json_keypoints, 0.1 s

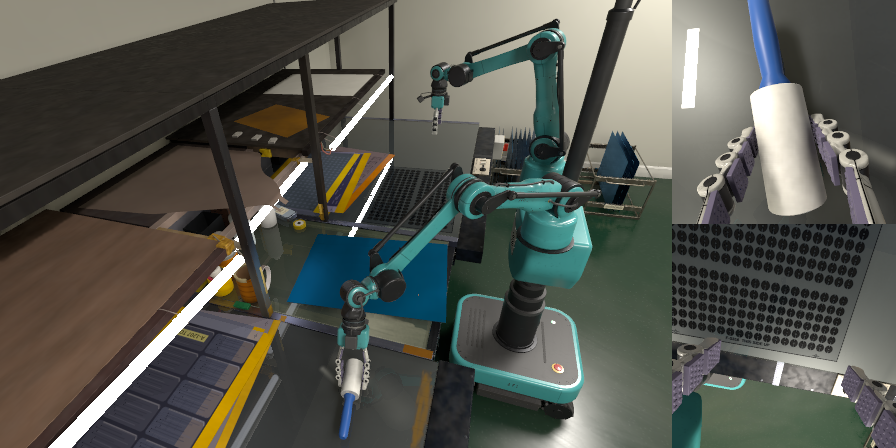R 478 -379 313, 0 0 -100, 0 -100 0, 116. L 520 775 27, -8 46 -88, 99 17 0, 55. Camera 267 1329 1013, 34 -74 -58, -93 -35 -9
{"right": {"points": [478.4, -378.3, 433.0, 478.2, -310.5, 312.9, 478.1, -446.5, 313.2]}, "left": {"points": [529.2, 719.0, 133.4, 556.8, 780.8, 27.5, 483.2, 768.4, 27.4]}}

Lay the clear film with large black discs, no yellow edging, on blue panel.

{"right": {"points": [478.1, -378.4, 433.1, 478.1, -310.5, 313.0, 478.0, -446.5, 313.2]}, "left": {"points": [529.2, 719.0, 133.4, 556.8, 780.7, 27.5, 483.2, 768.3, 27.4]}}
